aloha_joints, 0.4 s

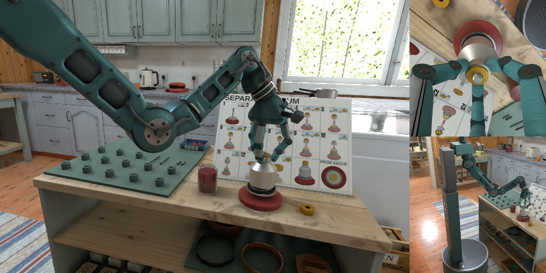R joints 36 37 91 -23 -92 -154, 473 -357 130, -1 -2 -100, -33 94 -2, 29, tips 0 -23 152, 20 12 152, -20 12 152. Torso joints 628. Base. Camera -102 -421 340, 89 37 -28, 39 -92 3
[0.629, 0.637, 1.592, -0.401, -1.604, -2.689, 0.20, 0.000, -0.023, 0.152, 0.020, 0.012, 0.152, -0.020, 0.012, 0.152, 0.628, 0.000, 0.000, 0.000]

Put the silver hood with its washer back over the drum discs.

[0.629, 0.623, 1.576, -0.401, -1.576, -2.677, 0.10, 0.000, -0.011, 0.147, 0.005, 0.004, 0.145, -0.005, 0.004, 0.145, 0.628, 0.000, 0.000, 0.000]
